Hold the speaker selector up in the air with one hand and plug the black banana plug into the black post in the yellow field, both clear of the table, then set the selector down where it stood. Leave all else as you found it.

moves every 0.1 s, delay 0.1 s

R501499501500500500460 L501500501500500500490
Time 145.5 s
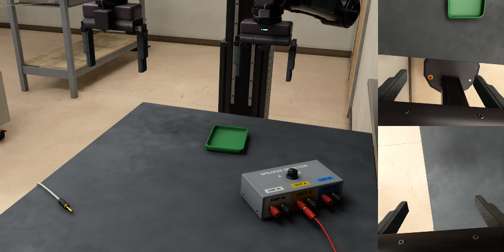C524 R461562462500600500594500466110e421474520 L543575487500600500406500534110e605545549

R500499498499495500460 L502499496497501501500
R499499493498488500460e502493497 L504499488491502503500
R498499488497479500500e504492495 L507498479487504504500e517495499
R498500483495470501460e504494495 L510497471486505504500e512498500
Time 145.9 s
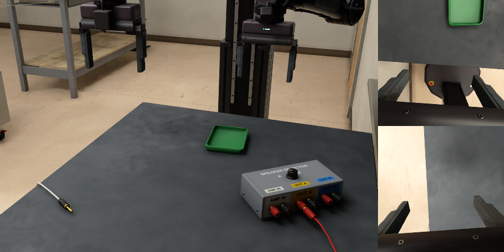C524 R460562459500600498599499484091e421472519 L544575482496599489407501537100e610543549

R497500479494464502460e505495495 L512496466487507504500e502500502
R496499475493459502460e505494494 L513494462488508503500e492501504
R495499474493457503473e506493494 L513494461490509501500
R495499474492456504500 L511493462492509500500
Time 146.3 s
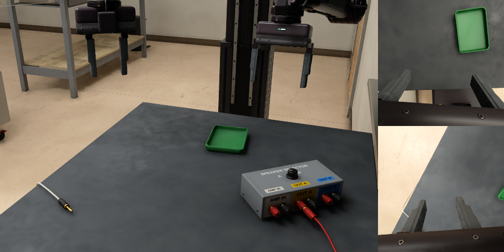C524 R458562448501599489591504542036e423469517 L550573465490596473412504547100e606544551

R495499474492456505500 L510493463494509499500
R495499474492456506500 L510492463495510498500
R496499474492456507500e508491493 L509492464497510498500
R496499474491457508500 L507491465498509498500
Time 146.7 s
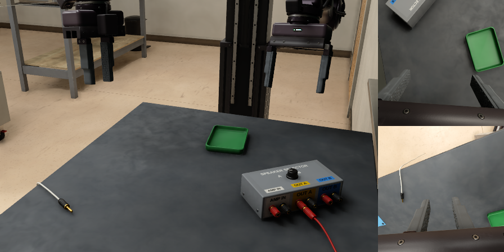C524 R456562436504598479544518588036e426466515 L553570449487594468420509560100e589548547

R496499474491457509500 L505491467499509498500
R496499475491457510500 L504491467500510497500
R496498475490457510500 L502490468501510498500
R496498475490458511500 L500490469502511498500
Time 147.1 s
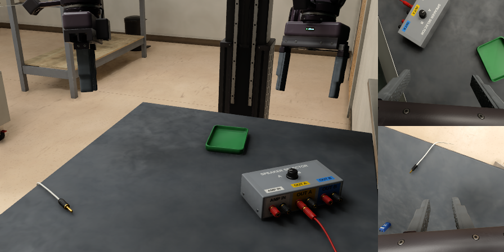C524 R454562424507595469478532592036e429464512 L555566433485594471430511571100e576549532

R496499475489458512500e508505492 L497489470502511498500
R497498474489458513500e507512492 L496489471503511499500
R496499475489459514500e508511491 L495489471503511500500e487491458
R496499475488459514500e510511491 L493488471503511501500e489489460
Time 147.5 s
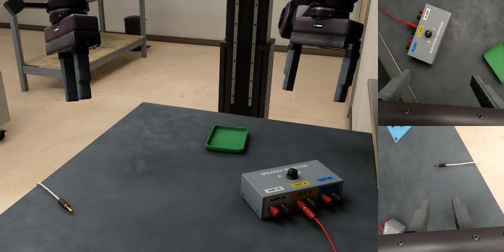C524 R452562412512591461423533555036e432467509 L553562420482596478444508583100e568547514

R496499475488459515500e511512490 L492487472502511502500e490487461
R496498475487460516500e512514490 L490487473502511503500e490485463
R497498477487462515500e513515490 L490488474502510504500e490483466
R497498479488466514500e513516490 L490489476501509505500
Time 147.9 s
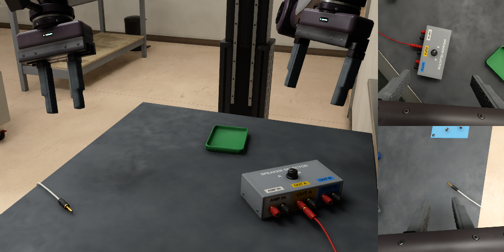C524 R450562401517587453402517494036e436471505 L548557407475596486458503591100e563540499

R497498483490473512500e514515491 L491490481500507505500
R499498488492480509500e513511493 L493492487500505504500
R500498494495487506500e511509495 L496494493500504502500
hold
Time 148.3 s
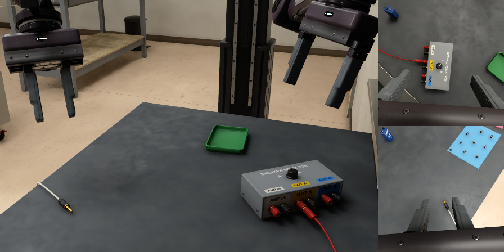C524 R449562394521584450408500462036e440475503 L545553401468594489467500594100e560535491

L501499501499500500500
hold
hold
L500499501
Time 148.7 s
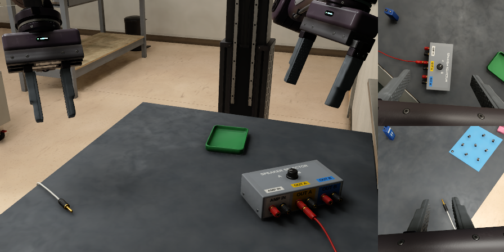C524 R449562394521584450408500462036e440475503 L545553400468594489467500594100e560535491

R500499502
R500499504 L500498502
hold
hold
hold
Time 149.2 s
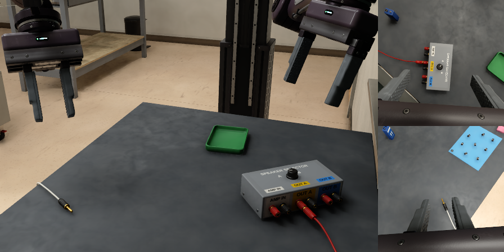C524 R448562395521584450408500462036e439475503 L545553401468594489467500594100e560535492

hold
R501501502 L501502501
R501507502e505512497 L501507501e500507497
R501515502e504521497 L500514501e500515497
R500521502e505526497 L500521501e501520498
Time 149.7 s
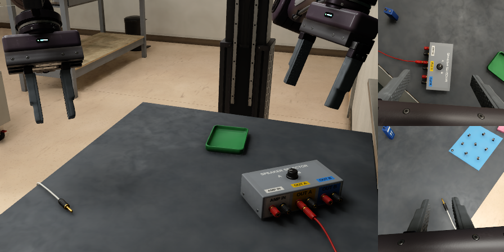C524 R449564395521584450408500462036e440479503 L545556401468594489467500594100e560539492

R499525501e506528497 L500525501e502520499
R501523502e506526497 L500523501e501520499
R501519502e504524497 L500519501e501519497
R500517501e504523498 L501518502e501519497
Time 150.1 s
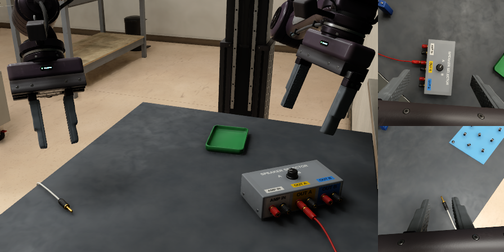C524 R449575395521584450408500462036e440489503 L545566401468594489467500594100e560548492

R500519502e505524497 L501519502e501519497
R501518502e504524497 L500519501e501519497
R500518502e504524498 L500519501e501519497
R500518502e504523498 L501518501e500519497
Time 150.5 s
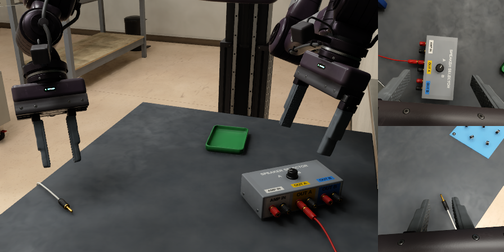C524 R449584395521584450408500462036e440498503 L545575401468594489467500594100e560557492

R500513502e503519498 L501513501e500517495
Re503512498 L500505501e500509496
Le501501497
hold
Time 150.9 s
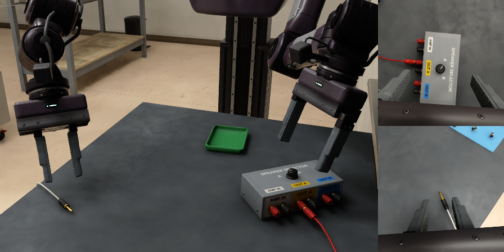C524 R448588395521584450408500462036e439502503 L545580401468594488467500594100e560562491

hold
hold
R500503499 L499502499
R499505498 L497504498
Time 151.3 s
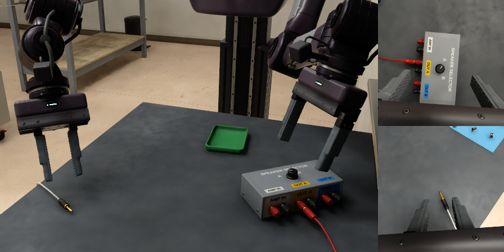C524 R448588395521584450408500462036e440502503 L545580401468594489467500594100e560562491

R498508497 L496507498500500501500
R497510497 L496510499
R499511499 L498512501
R500510501 L500512501
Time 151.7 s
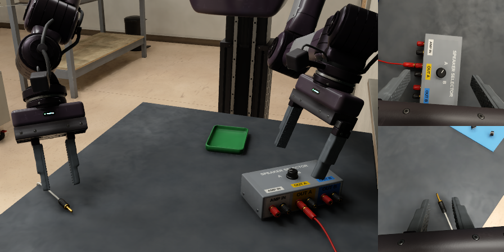C524 R447593393521584450408500462036e444507501 L543584400467594489467500594100e560562492

R500509502 L500511501
R500509502 L500511501
R500509502 L501512501
R501508502 L501511501
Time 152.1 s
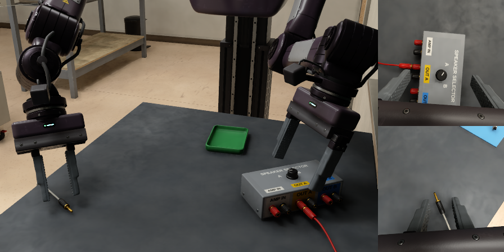C524 R447597393521584450408500462036e446511500 L543589400467594489467500594100e560563493

R501505502 L500508501
R501503503 L500504501
R500501503 L500501501
hold
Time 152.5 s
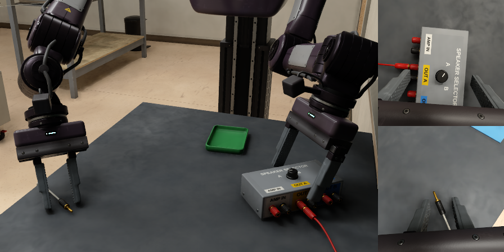C524 R447599392521584450408500462035e447512500 L543592400467594489467500594100e561563494

L500500501
R500500502500500500465 L500500501500500500460
L500499501500500500460
L500499501500500500460
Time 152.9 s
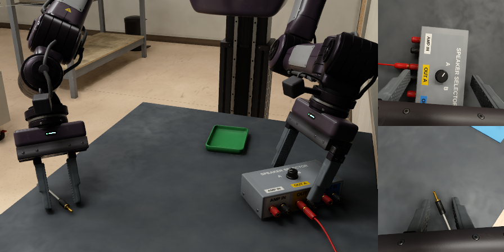C524 R447599392521584450408500462035e447512500 L543593400467594489467500594100e561564494

hold
hold
R501500503 L501499501500500500460
L501499501500500500460
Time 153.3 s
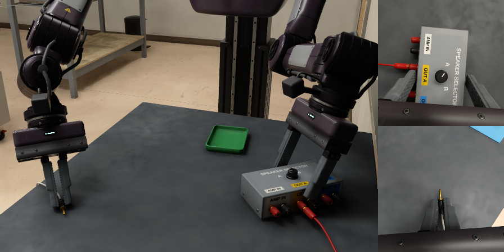C524 R447599392521584449408500462008e447512500 L543593400467594489467500594075e561563494

L500499501500500500490
L500499501500500500490
L500499501500500500490
hold
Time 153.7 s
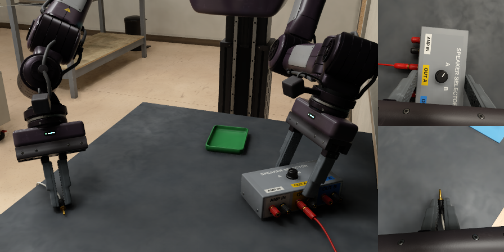C524 R447599392521584449408500462009e447512500 L543593400467594489467500594075e561563494

hold
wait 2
L501499501
R501499503 L501496501
R501497503 L501491501
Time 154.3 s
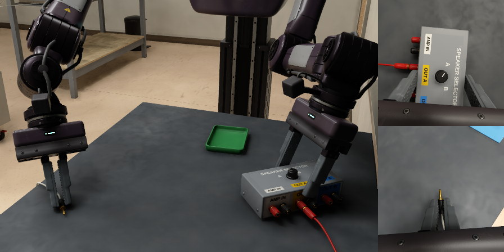C524 R447599392521584449408500462009e447512500 L543593400467594489467499594075e561563494

R501493503 L499483500500498500500
R501487503 L498476499500496501500
R501484503 L495475497501493502500
R502484502 L492479495502488504500
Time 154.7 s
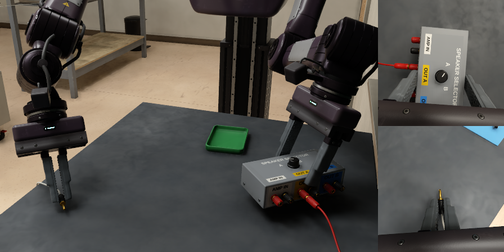C524 R447595392521584450408500462009e444509500 L542584399467594488461498592075e560562492

R506486502499501499500 L490484492502485505500
R512487501498502497500 L489488490503483505500
R519490500497503495500 L489488490503483505500
R524492499496504493500 L490488490503483506500
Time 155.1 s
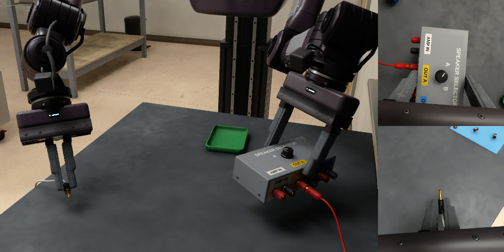C524 R452590392523581447407503464009e441505502 L537579394464592484440490579075e558559489

R528492499495505492500 L490488489503482506500
R530492499494506492500 L490488489503482505500
R530493499494506492500 L491488489503483505500
R529494499494505492500 L492488488503483506500
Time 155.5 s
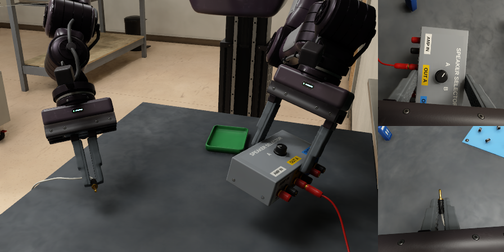C524 R465588390527574438405511472009e438506504 L533575389461590479422480560075e557557486

R529493498495505492500 L492488488502482506500
R529493498495505492500 L492488488503482505500
R529493498495505492500 L492488488503483505500
R528493498494506492500 L493488488503483505500
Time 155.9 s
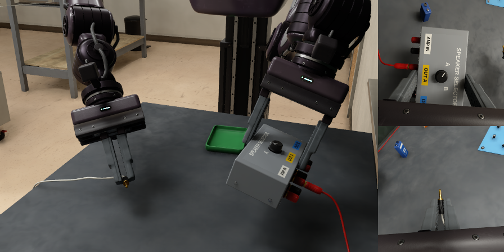C524 R477585389530565431405521478009e437510505 L529571383461588473411471535075e556554483

R529493498494506493500 L493488488503482505500
R529493499495505493500 L494488487503482506500
R529492499495505492500 L495488487502483506500
R528493498494506492500e510510496 L495488487502483505500
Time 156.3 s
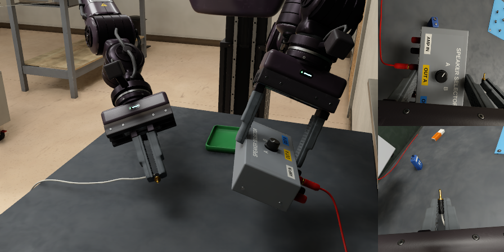C524 R490582387531556423406530484009e438514505 L526566376462586466408462509075e555549479

R529493498494506492500 L495488488503482505500
R528492499494505492500 L496488488503482505500
R528492499494505492500 L497488488503483505500
R528493499495506493500 L497488488503483506500
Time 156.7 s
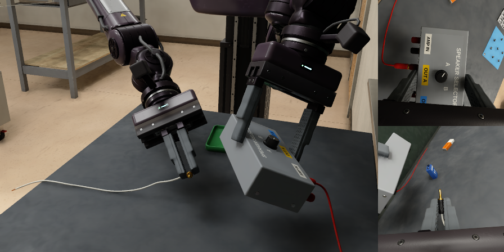C524 R502580386530545416409540489009e442519504 L524562370465585461412456482075e554544475

R528493498495506493500 L497488487503482506500
R528492498494505492500 L498489488503482505500
R527493499494505492500 L498489488503483505500
R527492499495506492500 L499489489503483505500
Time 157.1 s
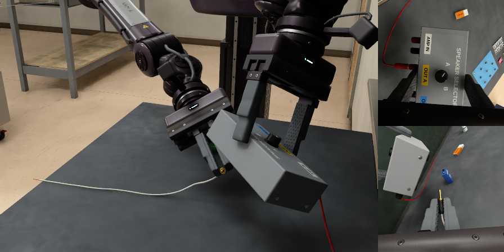C524 R515577384528535410414550493009e449525502 L522558364470585457425451456075e552537471

R527492499495506492500 L499488489503483505500
R527493499494505492500 L499488489502482505500
R526493498494505493500 L499489490502482506500
R524492498495505493500 L499490491503483505500
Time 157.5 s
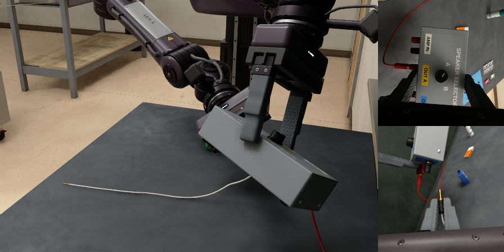C524 R527575382524525406419559495009e459530500 L522555358475585453444448436075e551528467

R518490496496505494500 L500490493503486504500
R510489492497503496500 L501492495501489504500
R501488489498502498500 L501494498500493502500
R494487487499501499500 L500496501500497501500
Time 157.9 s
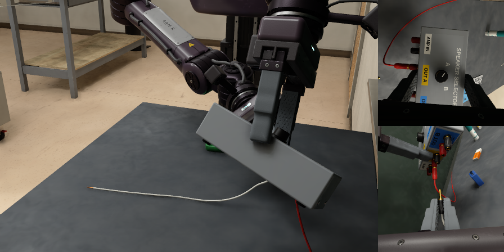C524 R532570378520519404423564497009e467532499 L522552354479585452458448425075e551520465

R492488488 L500497502500499500500
R494491491
R496494496 L500497503
hold
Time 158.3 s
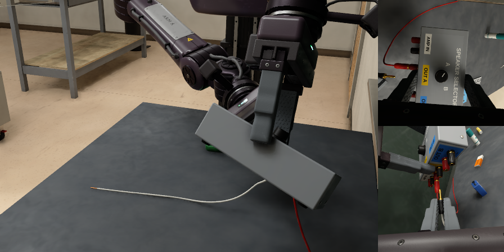C524 R529567373520519404423564497009e469530498 L522552354479585452459448425075e551520465

hold
hold
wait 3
R499498502 L501497505
R499497502
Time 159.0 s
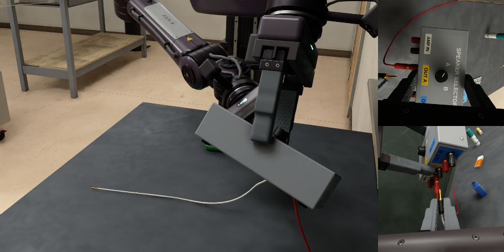C524 R529567373520519404423564497009e468530498 L522552354479585452459448425075e551520465

L500497504
R499498502
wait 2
R499498501
R498497499499501500500
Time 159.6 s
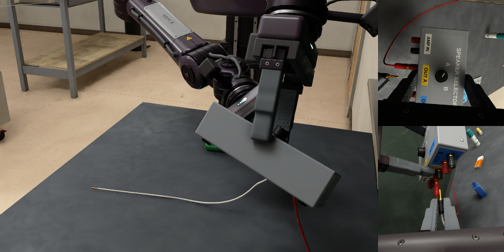C524 R529567373520519404423564497009e468530498 L522552354479585452459448425075e550520465

R497495497
R496495497499501499500
R496495497498501499500
R497496498498501500500
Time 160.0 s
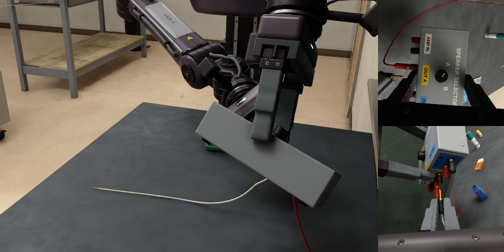C524 R528566371518517403424565497009e470529497 L522552354479585452459448425075e550520465

R497496499
R497496499
R497495498
R497495498
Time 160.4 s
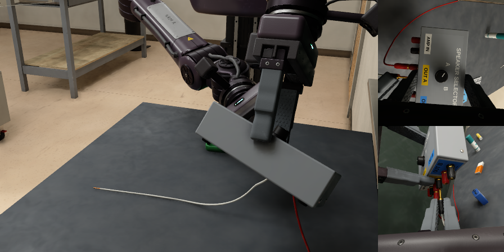C524 R527565369518516403424564497009e472529497 L522552354479585452459448425075e550520465

R496494498
R495493497499501500500
R494492496
R493491496498502500500
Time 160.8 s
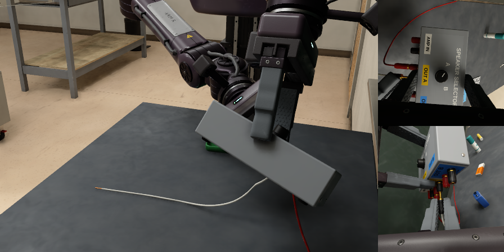C524 R526563368518516403424564497009e472528497 L522551354479585451459447426075e550520465

R494490496
R493490495497502499500
R492489494
R491489494497502500500
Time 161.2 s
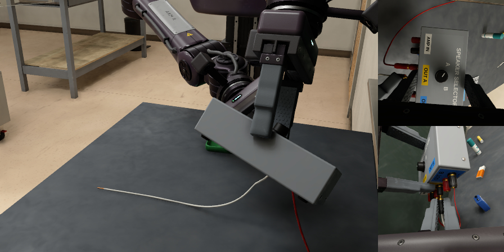C524 R526562366518515403424565496009e473528496 L522551354478584450459446426075e550520465

R489488494
R489488494497503500500
R491489496
hold
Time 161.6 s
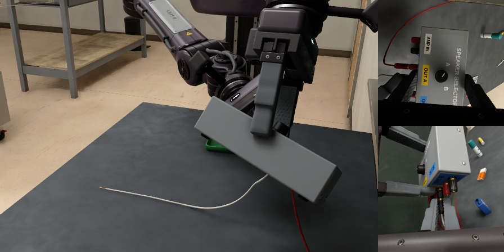C524 R525561365518515403423564496009e474527496 L521550353478584450460445427075e550520465

hold
hold
R493493498
R494495500498502499500
R496497502499501499500
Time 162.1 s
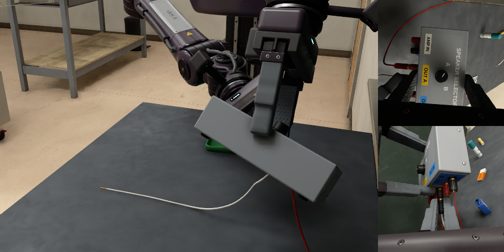C524 R525561365518515403424564496009e474528496 L521551354478584450459446426075e550520465

R497498503500501500500
R499500504501501500500
R500501505501500500500
R501503506501499500500
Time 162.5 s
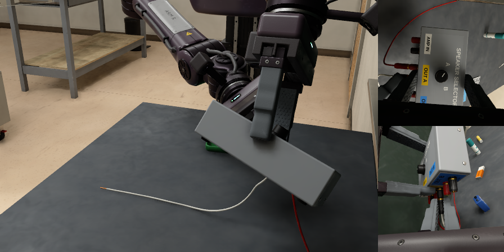C524 R525562367518517403424565497009e473528496 L522552354479585452459448425075e550520465

R502503506
R502502506
hold
hold
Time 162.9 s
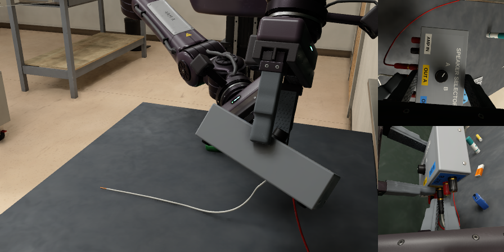C524 R525563367518517403424565497009e472528497 L522553355479586453459449425075e551520465

hold
R500498502500500500500
R499497501499500500513
R499497501
R499498502
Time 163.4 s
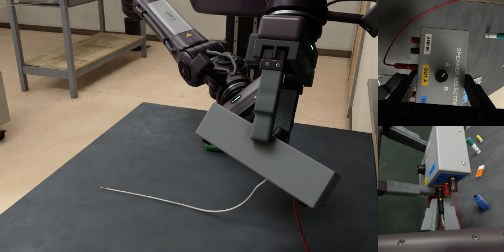C524 R525563367518516403424565497009e473528496 L522552354479585452459448425075e550520465

hold
hold
hold
R498497503
R497496506
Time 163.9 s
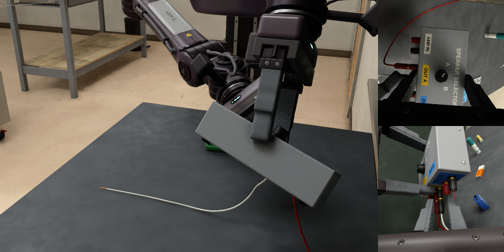C524 R525563367518516403424565497022e473528496 L522552354479585452459448425075e550520465

R496495511e489496500
R491493518 L500498504
R485490523 L500499504499502499500
R477489526 L499500505498506498500
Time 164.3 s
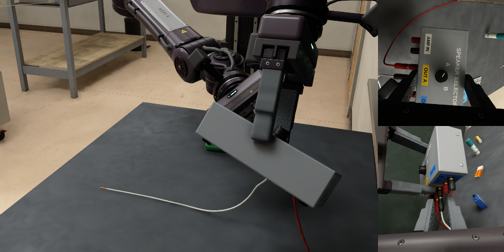C524 R523561372518516403424565497022e461526498 L522552355479585452459448425075e550521465

R472488527 L498502507498510497500
R468489527 L498504509497514496500
R467489526 L499505509496517495500
R467489526 L499507510496518495500
